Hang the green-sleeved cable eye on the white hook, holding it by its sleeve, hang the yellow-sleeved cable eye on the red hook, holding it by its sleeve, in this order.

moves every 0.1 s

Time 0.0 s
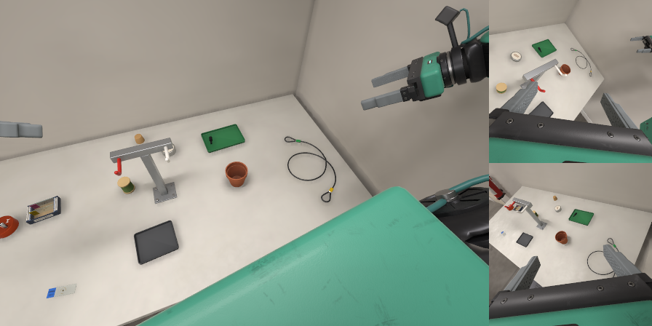C553 R570578363430563534552512585110e634493271 L407571325567557549574456450110e356598227 E473552

R500499498 L500499498
B497502505
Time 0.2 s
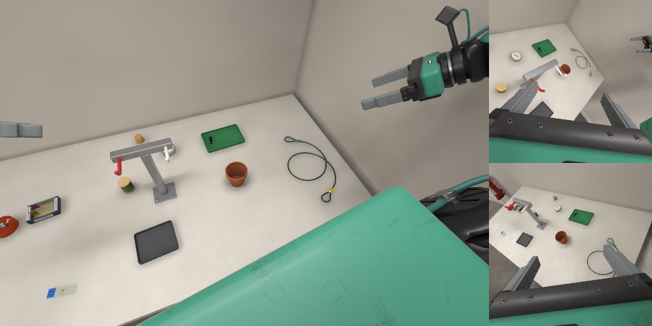C553 R570578363431563534552512585110e634493271 L407571325567557548574456450110e355597227 E473552

B489506519
B477512537
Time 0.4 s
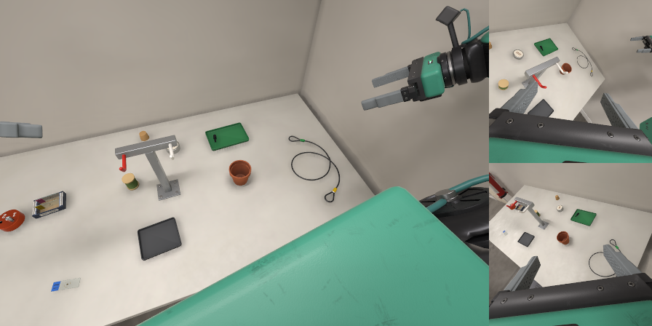C553 R570579363430563534552512585110e634493268 L407571324566557548574455450110e355597228 E473552

B467516552
B461519562
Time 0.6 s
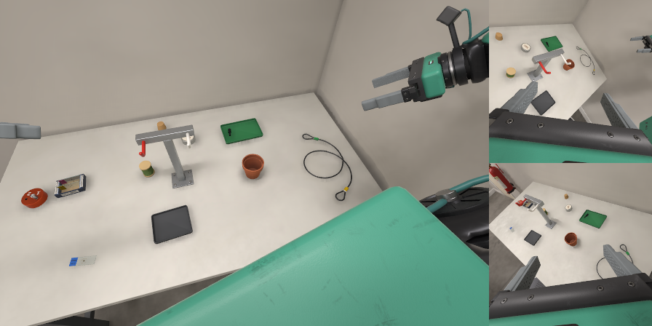C553 R570579362430563534552512585110e635493268 L406571324567557548574456450110e356597231 E473552

B458520566
B460519563
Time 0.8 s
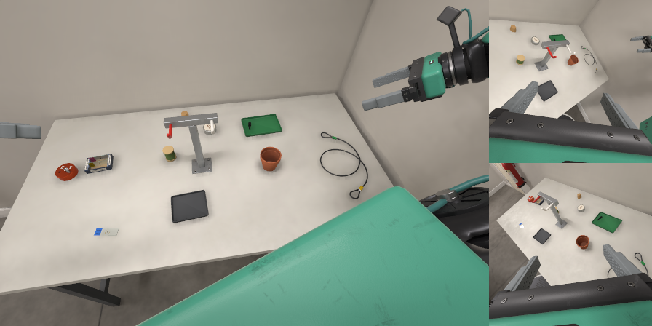C552 R570578363431563534552511585110e636493271 L407571325567557549574456450110e356597233 E473552

B466517555
B475512541
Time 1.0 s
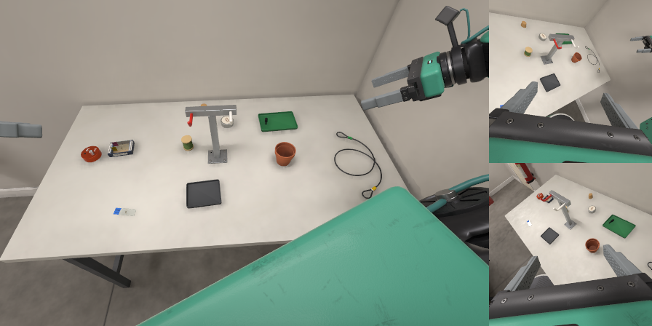C552 R570578364431563534552511585110e635493272 L407571325567557549574456450110e356598232 E473552

B486507523
hold
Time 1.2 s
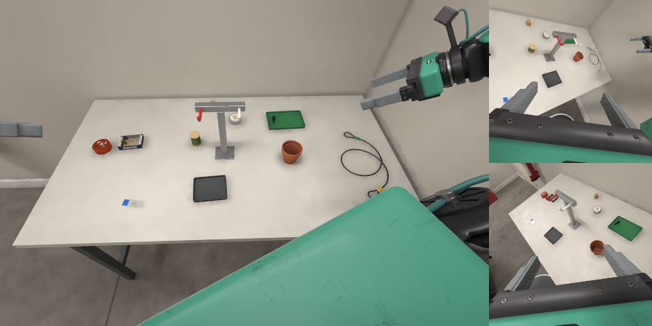C552 R570578364431563534552511585110e634493273 L406571326567556549574456450110e356598229 E473552

hold
hold
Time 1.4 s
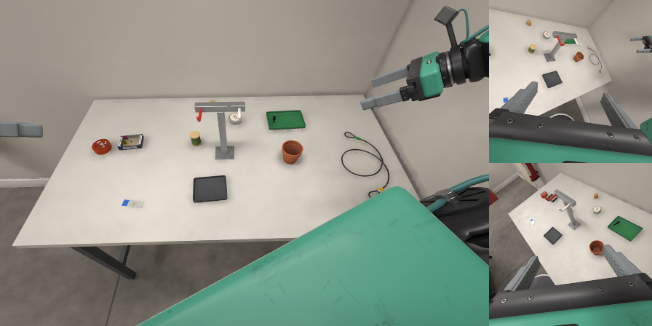C553 R570579364431564534552512585110e634493271 L406571325567557548574455450110e355598227 E473552

hold
L500498495
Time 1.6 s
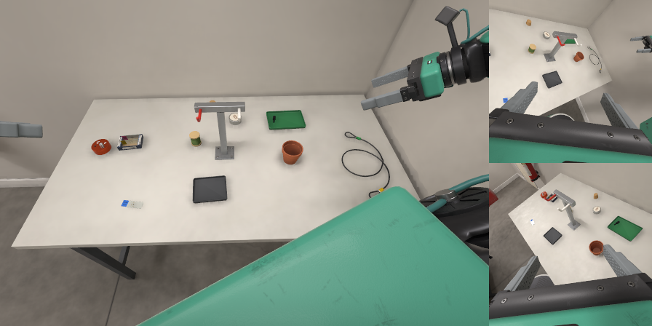C553 R570579363430563534552512585110e634493271 L407571325567557548574456450110e355597227 E473552

hold
hold
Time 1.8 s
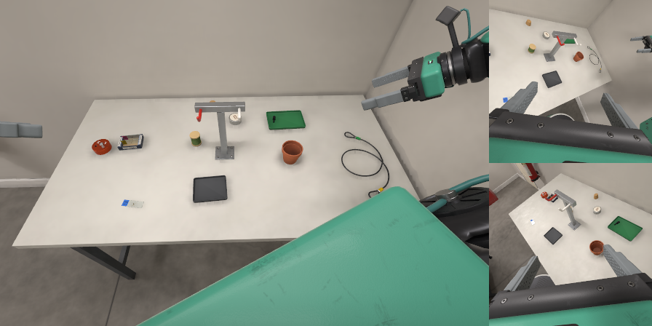C553 R570578363430563534552512585110e634493272 L407571325567557549574456450110e356597228 E473552

hold
hold
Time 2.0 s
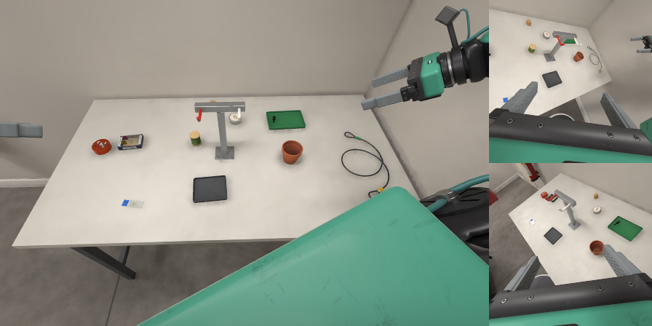C553 R570579363430563534552512585110e634493271 L407571325567557548574456450110e356597227 E473552

hold
hold
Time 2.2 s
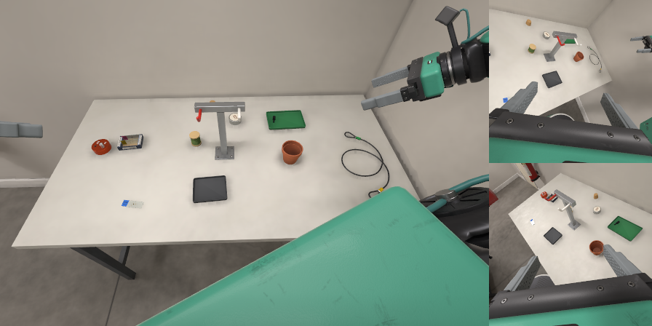C553 R570579363430563534552512585110e634493271 L407571325567557548574456450110e356597227 E473552

R500501498 L500501498
R500505498e500507502 L500506498e500507501
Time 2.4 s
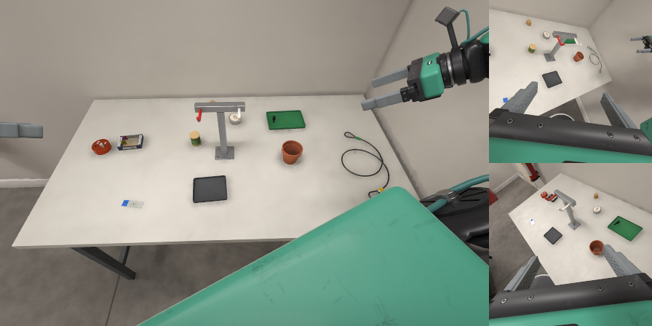C553 R570579363430563534552512585110e634493272 L407572325567557548574456450110e356597227 E473552

R500510499e499512501 L500511499e500512501
R500514499e499516501 L500515499e500516502
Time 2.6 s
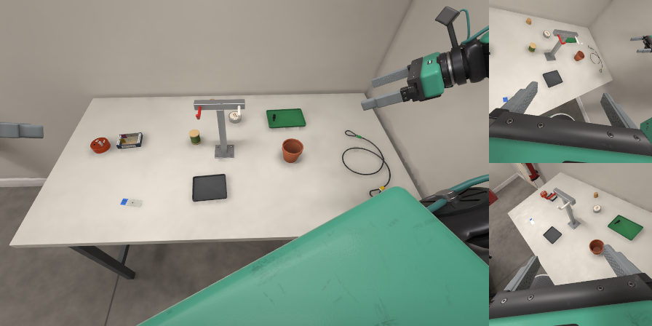C553 R570578363430563534552512585110e634492271 L407571325567557548574456450110e355597227 E473552

R500518499e500519502 L499517499e500519501
R500522498e501522502 L500522498e501522500
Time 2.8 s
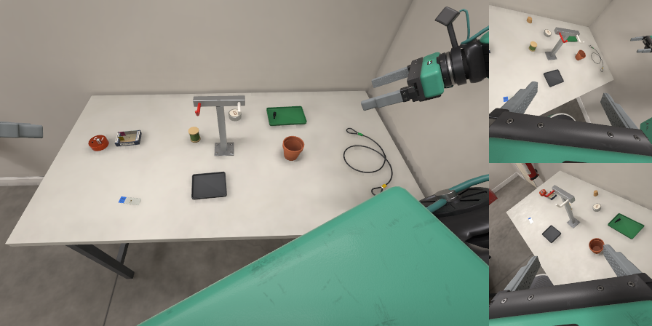C553 R570579363430563534552512585110e634492271 L406571325567557548574456450110e356596227 E473552

R500525498e502525504 L500526498e501524498
R500524498e501524504 L500525498e501523499
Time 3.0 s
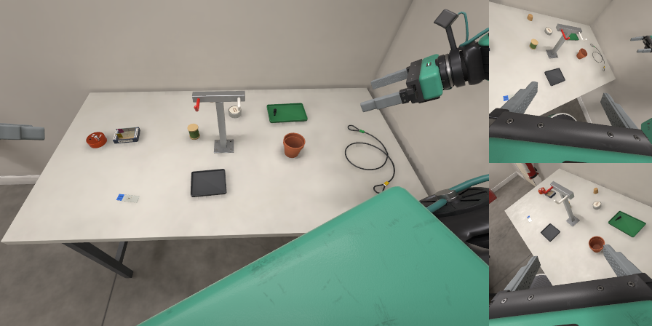C553 R570580363430563534552512585110e634493272 L407573325567557548574456450110e356597227 E473552

R500523499e501523503 L500523499e501523500
R500521499e500521502 L500521499e500522501
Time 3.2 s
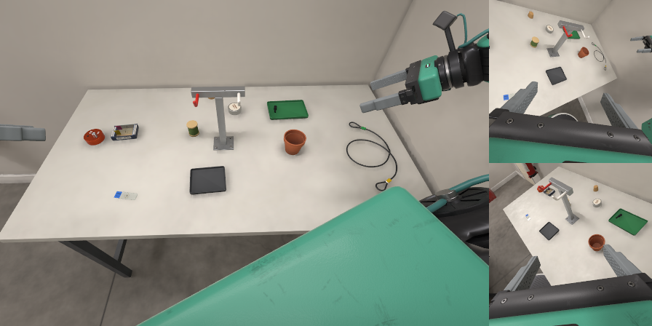C553 R570580363430563534552512585110e634493272 L407573325567557548574456450110e356597226 E473552

R500521499e500521502 L500521499e500521501
R500519498e499520501 L500519498e500521501
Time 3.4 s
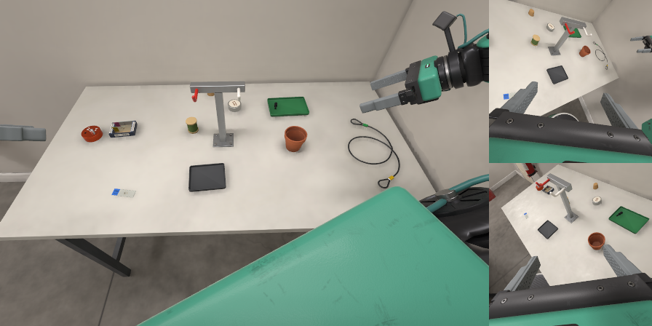C553 R570581363430563534552512585110e634493272 L407573325567557548574456450110e356597226 E473552

R500519498e500521501 L500519498e500521501
R500519498e500521501 L500519498e500521501
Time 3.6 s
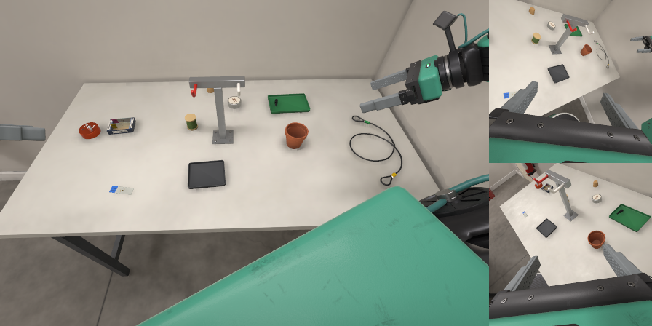C553 R570580363430563534552512585110e634493272 L407573325567557548574456450110e356597226 E473552

R500519499e499521502 L500519499e500521501
R500520499e499521502 L500521499e500522501
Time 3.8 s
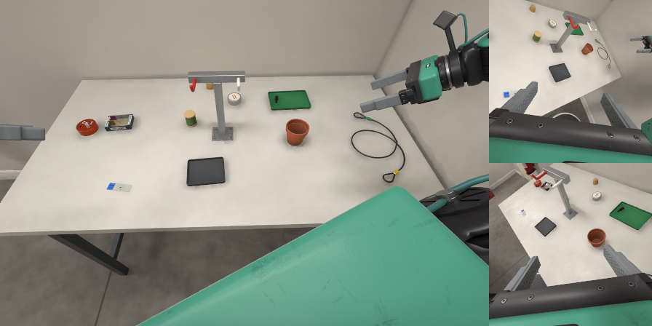C553 R570580363430563534552512585110e634493272 L407573325567557549574456450110e356597227 E473552

R500522499e500522502 L500523499e500523500
R499521499e500522502 L500522499e500522501
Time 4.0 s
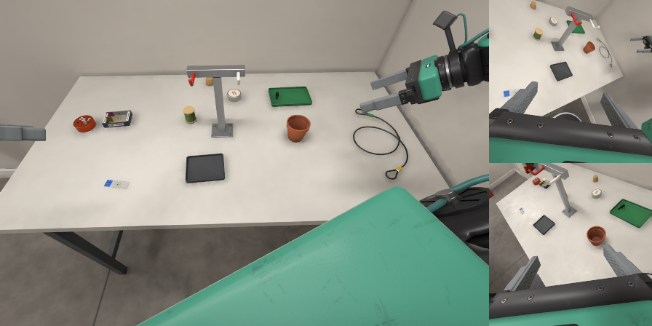C553 R570580363430563534552512585110e634493272 L407573325567557548574456450110e356597226 E473552

R499521499e500522502 L500521498e500522501
R500520498e500522501 L500520498e500522501
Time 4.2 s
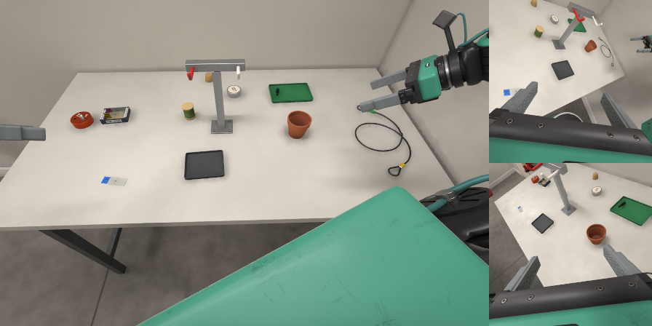C553 R570580363430563534552512585110e634493272 L407573325567557548574456450110e356597226 E473552

R500521498e500522501 L500521498e500522501
R500521499e500522502 L500521499e500522501
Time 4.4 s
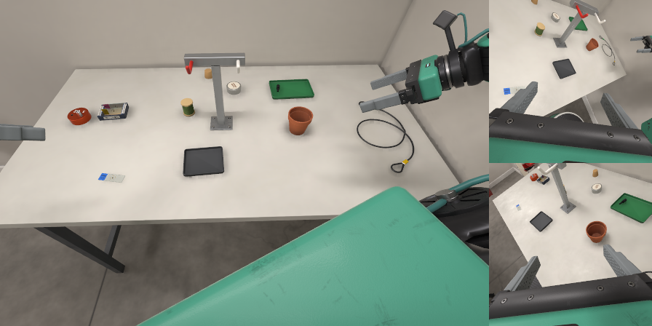C553 R570580363430563534552512585110e634493272 L407573325567557548574456450110e356597226 E473552

R500521499e500522502 L500521499e500522501
R500520499e500521501 L499520499e500522501
